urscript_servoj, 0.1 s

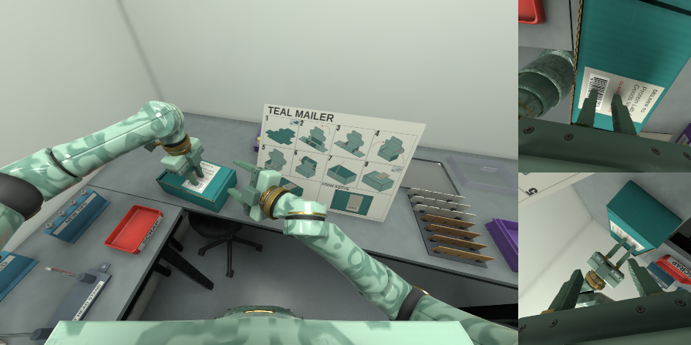R joints 20 15 -49 129 20 -60 -23, 420 59 172, 68 69 -26, -53 22 -82, 70. L joints 70 41 -69 96 114 -111 -25, 486 197 87, -5 -12 -99, 93 -37 0, 23. Torso joints 358. Base. Head 0 50. Camera 136 -1 531, 64 0 -77, 0 -100 0
servoj([0.3526, 0.2657, -0.8599, 2.2492, 0.3544, -1.0533, -0.4093]) # right
rq_move(93) # right
servoj([1.2296, 0.7178, -1.2101, 1.6688, 1.9938, -1.9405, -0.4397]) # left
rq_move(202) # left
set_torso([0.358])
set_base([0.000, 0.000, 0.0000])
set_head([0.0002, 0.8715])

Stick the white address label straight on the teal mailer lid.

servoj([0.3532, 0.2664, -0.8586, 2.2454, 0.3538, -1.0495, -0.4100]) # right
servoj([1.2233, 0.7129, -1.2116, 1.6569, 1.9872, -1.9364, -0.4492]) # left
rq_move(200) # left
set_base([0.000, 0.000, -0.0003])
